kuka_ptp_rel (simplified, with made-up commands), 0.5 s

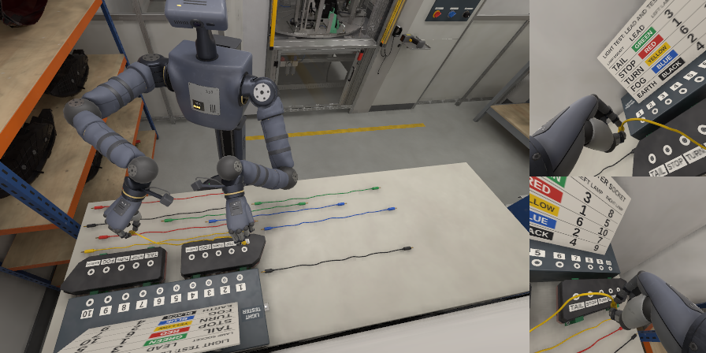R joints 93 12 -94 81 52 -91 85, 636 -34 208, 3 -14 -99, 95 -30 7, 2, tips 15 35 124, 16 58 126, 7 45 64, -10 43 56, -22 41 51. L joints 37 29 -23 118 0 -108 40, 567 287 208, 18 21 -96, -88 -40 -25, 1, tips 14 -36 124, 16 -59 126, 7 -45 63, -11 -43 56, -22 -42 51. Torso joints 741. Base. Camera 836 398 908, -60 -11 -79, -26 96 6

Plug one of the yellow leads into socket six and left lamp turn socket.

R: PTP_REL {A1 -3.92, A2 0.24, A3 4.58, A4 -2.73, A5 -3.32, A6 9.48, A7 6.72}
R: GRIP(0.2)
L: PTP_REL {A1 -5.52, A2 -5.59, A3 4.87, A4 6.28, A5 -2.65, A6 -2.26, A7 11.42}
L: GRIP(0.0)
